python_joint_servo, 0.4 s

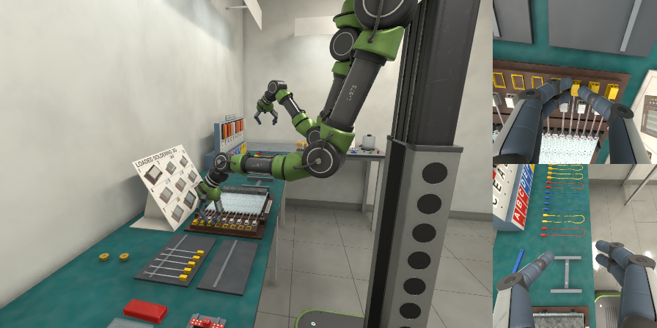R joints 35 9 128 0 -87 126, 446 -562 370, -1 -63 -78, -100 -7 7, 62, tips 0 -40 146, 12 39 146, -12 39 147. L joints -21 11 75 -18 -49 -152, 575 63 46, 0 0 -100, 100 1 0, 7, tips 0 13 144, 12 -11 146, -12 -11 146. Torso joints 749. Base. Camera 258 905 481, 20 -95 -24, -98 -20 0
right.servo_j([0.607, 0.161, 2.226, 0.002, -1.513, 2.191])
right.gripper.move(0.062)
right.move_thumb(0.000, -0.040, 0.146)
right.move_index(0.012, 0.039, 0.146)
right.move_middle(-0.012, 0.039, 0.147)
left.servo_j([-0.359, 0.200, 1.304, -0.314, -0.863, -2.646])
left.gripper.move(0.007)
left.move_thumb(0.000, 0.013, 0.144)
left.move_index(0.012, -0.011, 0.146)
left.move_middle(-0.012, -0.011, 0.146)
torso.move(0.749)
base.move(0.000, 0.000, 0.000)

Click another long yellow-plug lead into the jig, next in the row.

right.servo_j([0.606, 0.163, 2.224, 0.001, -1.512, 2.192])
right.move_thumb(0.000, -0.040, 0.145)
left.servo_j([-0.358, 0.204, 1.293, -0.314, -0.857, -2.644])
left.gripper.move(0.000)
left.move_thumb(0.000, 0.009, 0.143)
left.move_index(0.012, -0.007, 0.145)
left.move_middle(-0.012, -0.007, 0.145)
